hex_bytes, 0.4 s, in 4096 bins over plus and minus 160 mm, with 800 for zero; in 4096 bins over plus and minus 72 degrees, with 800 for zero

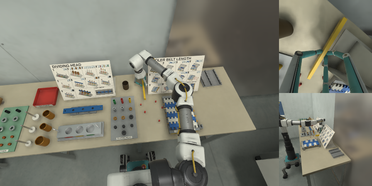R 35 957 619, 21 98 2, 97 -21 9, 6, tips 0 -17 199, 4 4 199, -4 4 199. Base. Head -6 60. Camera 994, 0 87 49, 100 0 0

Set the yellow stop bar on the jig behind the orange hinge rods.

5F876F655800800800F04800800800800800800800800800800800800800800
